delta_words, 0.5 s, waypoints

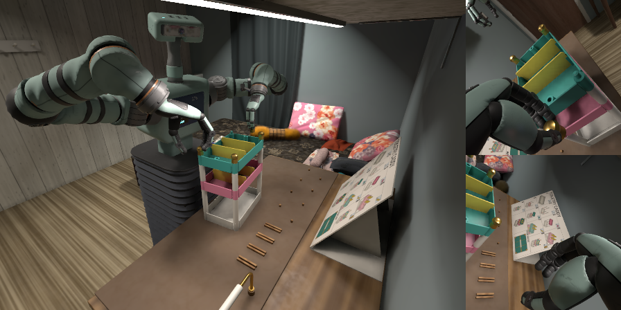R -88 196 442, 9 100 2, 95 -9 28, 30, tips 13 18 104, 18 61 105, 4 61 105. L 67 282 832, 1 100 0, 31 0 95, 12, tips 12 -26 104, 18 -50 106, 4 -52 105. Base. Camera 1374, -1 44 90, 100 2 0

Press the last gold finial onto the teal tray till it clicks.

R near 1 tipaway 0 close 1t500500500i500501500m500500500 L left 79 up 21 near 19 cw 10 tipleft 1 close 12t502484495i499511496m500505498 B500500500
